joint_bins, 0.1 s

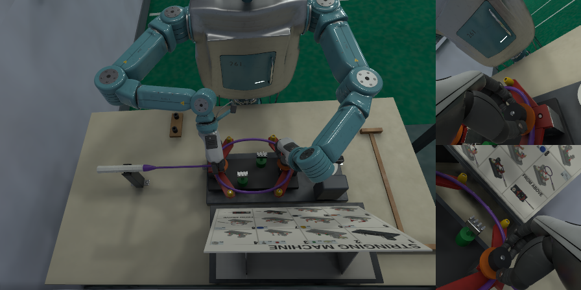R joints 100 39 -92 121 52 -81 80, 509 -117 178, 0 0 -100, 100 9 0, 23, tips 10 27 123, 23 68 125, 5 63 123. L joints 95 16 -81 57 117 -107 -109, 509 102 179, 0 -1 -100, 91 41 -1, 27, tips 20 -25 124, 24 -68 125, 6 -65 125. Torso joints 248. Base. Camera 868 -49 972, -47 -8 -88, 0 100 -9

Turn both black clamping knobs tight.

128 128 128 128 128 128 128 23 128 128 128 128 128 128 128 128 128 128 128 128 128 128 128 128 33 128 128 128 128 128 128 128 128 128 128 128 128 128
